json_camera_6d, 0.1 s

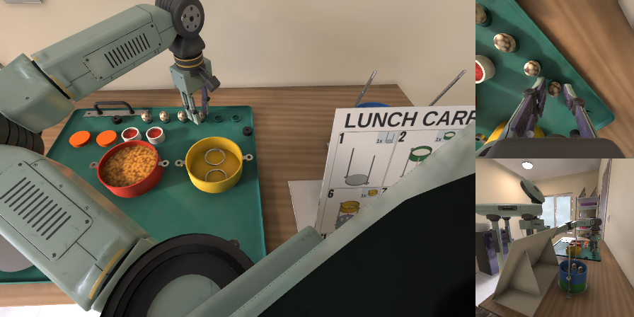R -109 -132 587, 0 58 82, 67 -61 43, 33. Base. Head -33 55. Camera 437, 0 -57 -82
{"arm": {"position": [-0.109, -0.132, 0.587], "rotation": [-0.743, -0.547, 0.386, 0.670, -0.607, 0.428], "gripper": 0.033}, "base": [0.000, 0.000, 0.000], "head": [-0.576, 0.958]}

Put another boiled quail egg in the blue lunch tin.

{"arm": {"position": [-0.109, -0.132, 0.587], "rotation": [-0.743, -0.547, 0.384, 0.669, -0.607, 0.429], "gripper": 0.023}, "base": [0.000, 0.000, 0.000], "head": [-0.576, 0.958]}
